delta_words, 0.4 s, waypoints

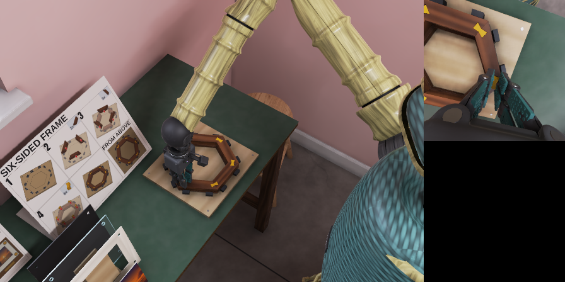R -91 1254 781, 0 100 -1, -59 0 -81, 13. Base. Camera 1314, 0 81 59, 100 0 0

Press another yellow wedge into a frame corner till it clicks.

R right 2 down 2 tipaway 0 close 13 B500500500
